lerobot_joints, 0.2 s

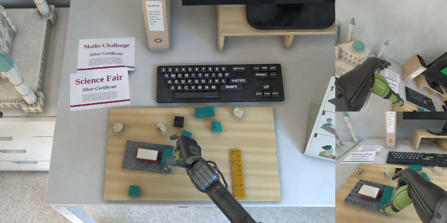R joints 11 38 -37 110 23 -47 69, 461 -117 62, 10 57 -81, 98 -19 -1, 59, tips 16 -4 124, 15 98 125, 7 44 72, -10 41 61, -22 39 56. L joints 11 53 19 115 76 -61 68, 498 327 391, 40 -83 -39, -89 -45 6, 96, tips 15 12 123, 21 -106 124, 4 -106 125, -13 -107 122, -28 -104 102. Torso joints 427. Base. Camera 5 -183 1395, 41 5 -91, 2 -100 -5
{"right_j1.pos": 11.2, "right_j2.pos": 38.1, "right_j3.pos": -36.7, "right_j4.pos": 110.3, "right_j5.pos": 22.7, "right_j6.pos": -46.7, "right_j7.pos": 69.4, "right_grip.pos": 62, "right_thumb_x.pos": 15.8, "right_thumb_y.pos": -3.8, "right_thumb_z.pos": 124.4, "right_index_x.pos": 15.2, "right_index_y.pos": 97.6, "right_index_z.pos": 125.4, "right_middle_x.pos": 6.5, "right_middle_y.pos": 43.7, "right_middle_z.pos": 72.0, "right_ring_x.pos": -9.7, "right_ring_y.pos": 41.1, "right_ring_z.pos": 61.4, "right_little_x.pos": -21.7, "right_little_y.pos": 39.3, "right_little_z.pos": 56.4, "left_j1.pos": 11.0, "left_j2.pos": 53.2, "left_j3.pos": 19.0, "left_j4.pos": 114.9, "left_j5.pos": 76.4, "left_j6.pos": -61.2, "left_j7.pos": 67.5, "left_grip.pos": 100, "left_thumb_x.pos": 15.1, "left_thumb_y.pos": 12.0, "left_thumb_z.pos": 123.1, "left_index_x.pos": 21.1, "left_index_y.pos": -105.6, "left_index_z.pos": 124.2, "left_middle_x.pos": 4.0, "left_middle_y.pos": -106.2, "left_middle_z.pos": 125.3, "left_ring_x.pos": -12.6, "left_ring_y.pos": -106.9, "left_ring_z.pos": 121.5, "left_little_x.pos": -28.1, "left_little_y.pos": -104.4, "left_little_z.pos": 102.2, "t1.pos": 427.4, "forward.pos": 0.0, "left.pos": 0.0, "turn_left.pos": 0.0}

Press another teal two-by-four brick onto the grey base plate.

{"right_j1.pos": 11.8, "right_j2.pos": 33.5, "right_j3.pos": -32.9, "right_j4.pos": 111.7, "right_j5.pos": 13.4, "right_j6.pos": -57.4, "right_j7.pos": 78.0, "right_grip.pos": 61, "right_thumb_x.pos": 15.6, "right_thumb_y.pos": -3.2, "right_thumb_z.pos": 124.3, "right_index_x.pos": 15.3, "right_index_y.pos": 97.1, "right_index_z.pos": 125.5, "right_middle_x.pos": 6.5, "right_middle_y.pos": 43.8, "right_middle_z.pos": 73.6, "right_ring_x.pos": -9.7, "right_ring_y.pos": 40.1, "right_ring_z.pos": 65.4, "right_little_x.pos": -21.3, "right_little_y.pos": 39.6, "right_little_z.pos": 58.0, "left_j1.pos": 10.9, "left_j2.pos": 53.1, "left_j3.pos": 19.0, "left_j4.pos": 114.9, "left_j5.pos": 76.3, "left_j6.pos": -61.1, "left_j7.pos": 67.4, "left_grip.pos": 100, "left_thumb_x.pos": 15.0, "left_thumb_y.pos": 12.0, "left_thumb_z.pos": 123.1, "left_index_x.pos": 21.1, "left_index_y.pos": -105.6, "left_index_z.pos": 124.2, "left_middle_x.pos": 4.0, "left_middle_y.pos": -106.2, "left_middle_z.pos": 125.3, "left_ring_x.pos": -12.6, "left_ring_y.pos": -106.9, "left_ring_z.pos": 121.5, "left_little_x.pos": -28.2, "left_little_y.pos": -104.4, "left_little_z.pos": 102.2, "t1.pos": 428.1, "forward.pos": 0.0, "left.pos": 0.0, "turn_left.pos": 0.0}
